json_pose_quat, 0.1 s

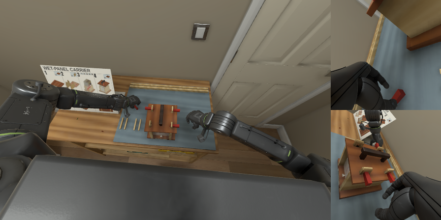R 364 -99 192, -1 0 -100, 76 65 -1, 12, tips 12 22 105, 13 57 106, 5 36 62, -9 34 55, -18 33 50. L 530 242 53, 18 19 -97, -72 70 0, 14, tips 13 -21 104, 13 -57 105, 5 -37 62, -8 -34 55, -18 -33 50. Base. Head 5 60. Camera 120 6 742, 50 4 -87, 9 -100 0
{"right": {"position": [0.364, -0.099, 0.192], "rotation": [0.003, -0.421, -0.907, 0.002], "gripper": 0.012, "thumb": [0.012, 0.022, 0.105], "index": [0.013, 0.057, 0.106], "middle": [0.005, 0.036, 0.062], "ring": [-0.009, 0.034, 0.055], "little": [-0.018, 0.033, 0.050]}, "left": {"position": [0.530, 0.242, 0.053], "rotation": [0.118, -0.386, 0.913, 0.052], "gripper": 0.014, "thumb": [0.013, -0.021, 0.104], "index": [0.013, -0.057, 0.105], "middle": [0.005, -0.037, 0.062], "ring": [-0.008, -0.034, 0.055], "little": [-0.018, -0.033, 0.050]}, "base": [0.000, 0.000, 0.000], "head": [0.088, 1.046]}

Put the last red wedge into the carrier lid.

{"right": {"middle": [0.005, 0.037, 0.063], "little": [-0.018, 0.033, 0.049]}, "left": {"position": [0.530, 0.242, 0.029], "rotation": [0.122, -0.386, 0.913, 0.050], "index": [0.013, -0.056, 0.105], "little": [-0.017, -0.033, 0.050]}}
